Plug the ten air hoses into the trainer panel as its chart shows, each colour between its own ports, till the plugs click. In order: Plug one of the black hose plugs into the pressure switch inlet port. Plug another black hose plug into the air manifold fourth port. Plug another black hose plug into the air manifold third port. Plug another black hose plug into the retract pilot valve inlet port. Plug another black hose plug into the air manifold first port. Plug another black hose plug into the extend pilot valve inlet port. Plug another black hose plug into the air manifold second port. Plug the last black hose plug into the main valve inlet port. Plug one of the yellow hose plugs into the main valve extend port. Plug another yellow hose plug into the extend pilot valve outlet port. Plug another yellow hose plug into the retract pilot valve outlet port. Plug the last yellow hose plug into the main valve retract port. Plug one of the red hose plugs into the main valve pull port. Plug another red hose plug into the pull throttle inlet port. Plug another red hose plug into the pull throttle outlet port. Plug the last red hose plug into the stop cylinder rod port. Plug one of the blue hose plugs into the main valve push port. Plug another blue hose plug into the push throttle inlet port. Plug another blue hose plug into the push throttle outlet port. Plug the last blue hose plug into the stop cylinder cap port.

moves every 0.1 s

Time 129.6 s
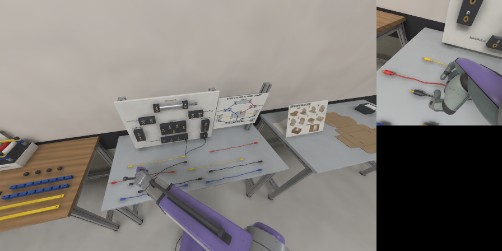C544 R410717344457589487487508599012t517526604i517570605m507536586r491531578l482532570e459662309

R481525488507486502500
R492524495506489502500
R500516500503494502500
hold
hold
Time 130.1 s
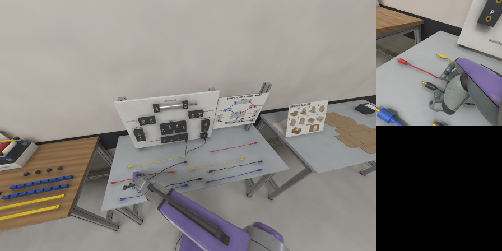C544 R405726341457589488472500596012t517526604i517570605m507536586r491531578l482532570e457672308

R501499500
hold
hold
hold
R500499501
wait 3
R493503498
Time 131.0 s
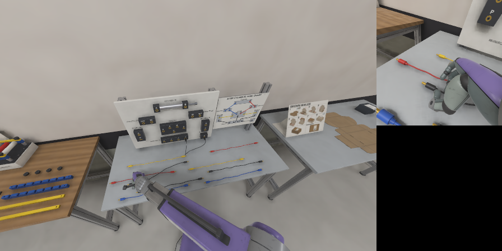C544 R405726341456589488472500596012t517526604i517570605m507536586r491531578l482532570e457673309

R486507496
R486512496
R493513498
R498511499
R500508499
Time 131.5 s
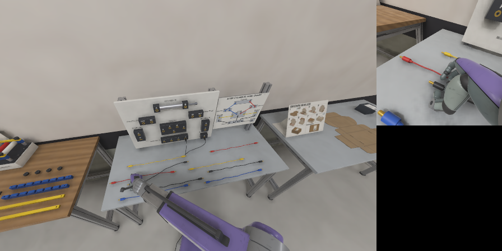C544 R400731340456589488472500596012t517526604i517570605m507536586r491531578l482532570e452677308

R501505500
R501503500
hold
hold
Rt500502501i499499501
Rt500505500i500496500
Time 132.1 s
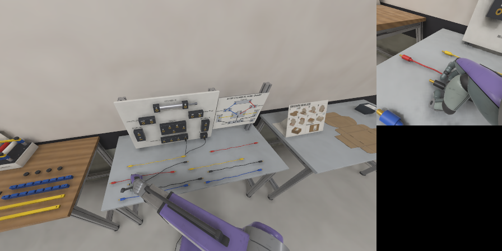C543 R399728339456589488472499596011t517527604i518569605m507536587r491531578l482532570e451674308

hold
Ri500496500
Ri501496500
Rt500501500
Rt499502500i500496500
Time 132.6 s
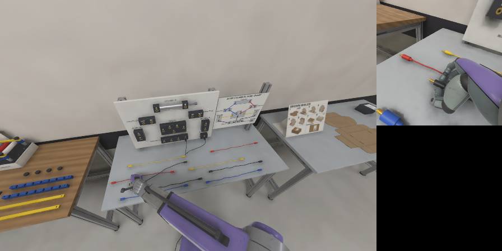C543 R399728339456589488472500596003t518531603i519563604m507536587r491531578l482532570e451674308

Rt499503501i500496500
Rt499503501i500496500
Rt500503501i501496500
Rt500501500i500499499
Rt500504498i501495497m500499498r500499497l501500499
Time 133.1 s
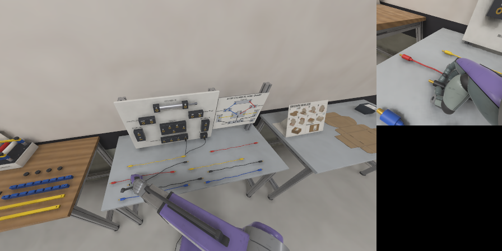C543 R399728339456589487472500596000t518534603i519559604m507536587r491531578l482532570e451674308

Rt500508496i501492495m500498496r500499496l502499496
Rt500509496i502491495m500498496r500499496
Rm500498496r500499496l502499496
Rm500498496r500499496l501500496
Rm500499496r500499496l501499496
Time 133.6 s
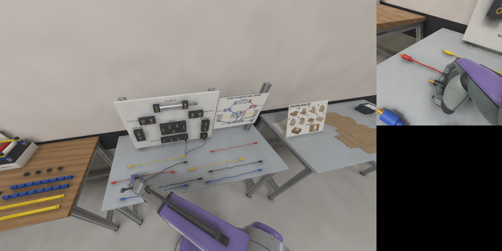C543 R399728339456589488472500596000t519536603i520559604m507533580r491530573l483531563e451674307

Rm500499496r500499496l501500496
Rm500499496r500499496l501500496
Rm500499496r500499496
R501497500t501511494i502488493m500499496r500499496l500500498
R501490500t500512493i502487492m500499496r500500496l500500498
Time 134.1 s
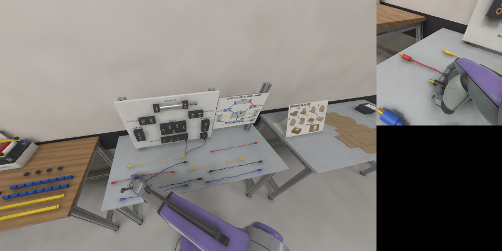C543 R399728339456589488472500596000t518536604i519559604m507532574r492528567l483531558e451674307

R502479499501502500500t500510494i502489493m500500497r500500496
R504468497502505500500t500506496i502492496m500500497
R510460489504510501500t500504497i501494497r500500497
R518454480505513501500t500505496i501493496m500501498
R526454472506516501500t500507496i501491495
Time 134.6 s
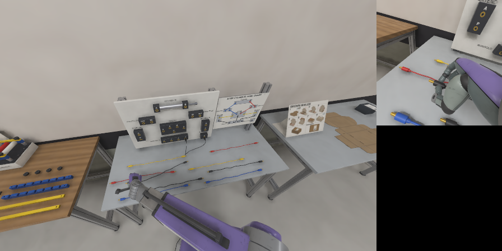C544 R405715335455589498486495599000t518536604i519559604m507532570r492528565l483531556e455666300

R530456468506517501500t501508495i502490494
R528460466507517500500t501509494i502489493r500501498
R523463466507518499500t501511493i502488492
R519469474507519499500t501512492i503487491
R519474487508520499500
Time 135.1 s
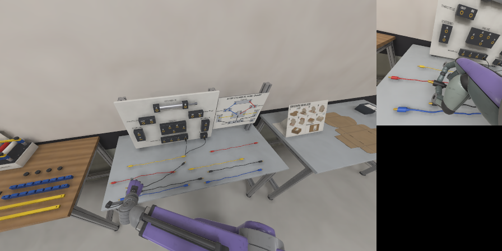C543 R416692321458588522516483597000t517536604i522558603m507533570r492529564l483531556e459647276

R524483507507519498500i499488493
R531491525507518497500i501488493
R538498538506517497500
R542503542506516497500
R543505542505516497500
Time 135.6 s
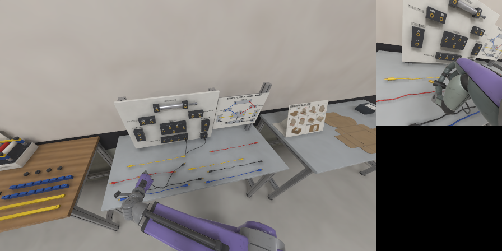C543 R432689335471586542541472587000t517536604i520558603m507533570r492529564l483531556e461647279

R545505540505515497500
R547505538505515496500
R549504536505515496500
R548505536505516496500
R547505536505516496500t502513491i501488493
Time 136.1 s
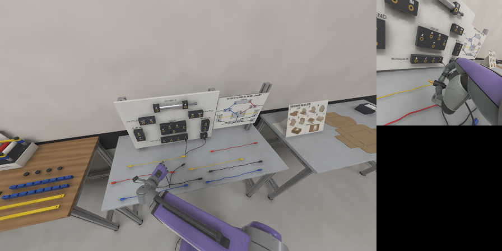C543 R455692354487583554559463572000t517536604i520558603m507533570r492529564l483531556e468652292

R542508540504516495500
R535511546504517494500
R529515551504518494500
R526516553504517494500
R525516553504517494500
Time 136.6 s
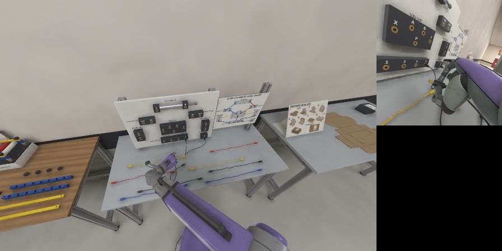C544 R472702377509580559572453551000t518536604i521558603m507533570r492529564l483531556e468666313

R524515553504517494500
R523516554503517494500
R522516555502517494500
R519515553502516494500
R513513548502514494500t503513490
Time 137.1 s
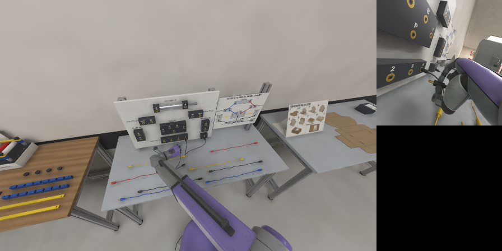C544 R483709403533575557578444528000t518536604i521558603m507533570r492529564l483531556e462677343

R506510539502511496500
R501506530501507497500
R498503519t502509493i500492496
R499501509t501505496i499495498
hold
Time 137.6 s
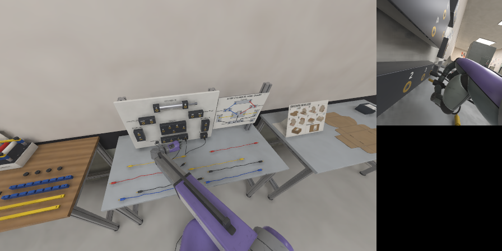C544 R483712414541573555578441520000t520536604i520559605m507533570r492529564l483531556e458683359

hold
hold
hold
hold
hold
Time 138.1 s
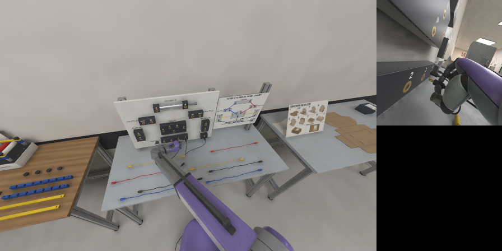C544 R483712414541573555578441521000t520536603i519560605m507533570r492529564l483531556e458683359

hold
hold
hold
hold
hold
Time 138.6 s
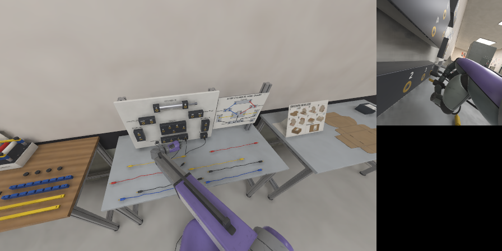C544 R483712414541573555578441521000t520536603i519560605m507533570r492529564l483531556e458683359

R501498502498498498500
R501498505495496497500
R500499507496497497500t499505497i501493496
R499499507
R499499505
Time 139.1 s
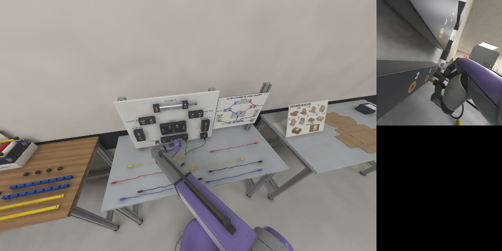C544 R483712417542574553575439526000t519536604i519559605m507533570r492529564l483531556e458683361

R500499504
R500499503
R500499503
R500499503
R500499502
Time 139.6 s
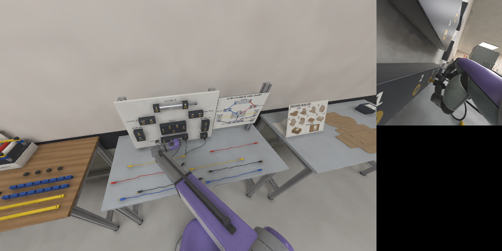C544 R483712418542574553575439526000t519536603i519559604m507533570r492529564l483531556e457683363

R500499501
hold
hold
hold
hold
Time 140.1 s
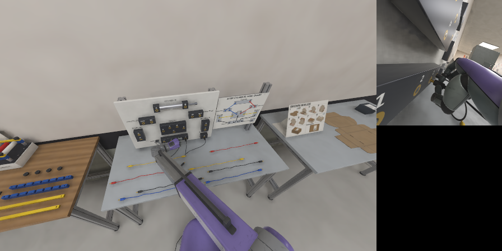C544 R482712419541574553575439526000t519536603i519559604m507533570r492529564l483531556e457683363

Rt499505497i501492496
R500499501i502492495
R500500503
R500500504t500506496i502491495
R499500505t500508495i501490494
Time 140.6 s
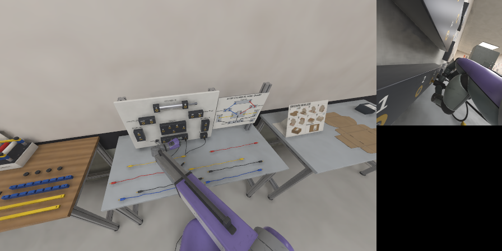C544 R482712420542574553575439526000t518536603i519559604m507533570r492529564l483531556e457683364

R499500505t501510494i502488493
R499500506t501511493i503487492
R499501507t501512492i503486491
R499501508t502514491i504485490
R499501508i503485490
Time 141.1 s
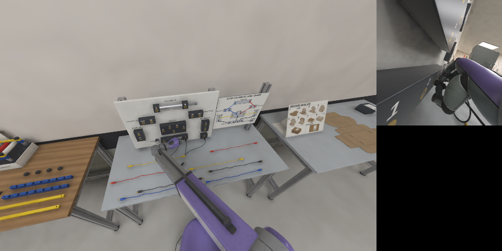C543 R481707421542574553575439525000t517536603i519559603m507533570r492529564l483531556e455678366

hold
hold
hold
R500500501
R501500498
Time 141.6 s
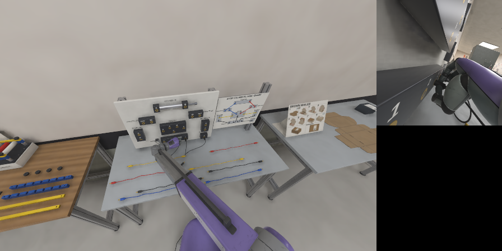C543 R481707421541574553575439525000t518537603i520559603m507533570r492529564l483531556e455679366

R502499497
R502499496
hold
hold
hold
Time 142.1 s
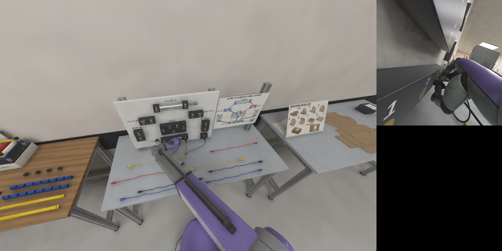C544 R482712421541574553575439526000t519536604i520558603m507533570r492529564l483531556e457683365

hold
Rt500514491i502486491
R501499499t500507496i501493496r500500499
Rt500499500i500501500r500500499l500500499
R500499500r499500500l499500500
Rr499500500l500500501
Rt500499500i500500499r500500501l500500501
R501499500t500498500i500501500r501500500l501500500
Rt499494500i499505501m500500502r500500501l501500502
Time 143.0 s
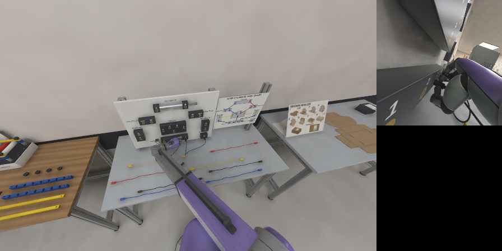C544 R482712421541574553575439526000t519534604i520561604m507533570r492529565l483531556e457683366

R500497499t499491500i498509502m500501508r500501507l500500507
R499495496t499493500m500501511r499501506l500500506
R497492492t499497500m500502511l500501509
R495488486i499501500m499503508r500501503l500501505
R493484479m499502506r500501503
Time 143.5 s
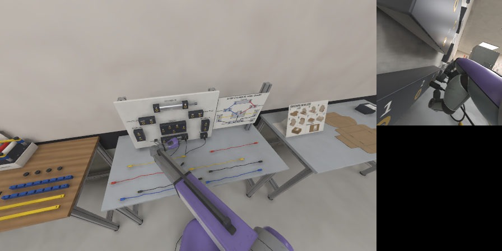C544 R480708417541574553575439526012t518526604i517570606m506535584r492530573l482531565e456681363

R494483470m500501503r500501503l500501502
R496483463m500501502r499501503l500501502
R499486462l500501502
R502490467r500500502l500501502
R502496480l500500502
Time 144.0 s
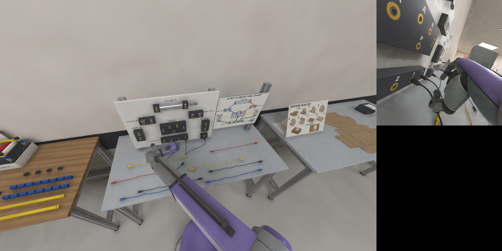C544 R479702401541574553575439526012t518526604i517570605m506536586r491531577l482532568e455674348

R501498492r500500501l500500502
Rl500500503
Rl500500502
hold
R502499496500502502500
R503498489499504505500
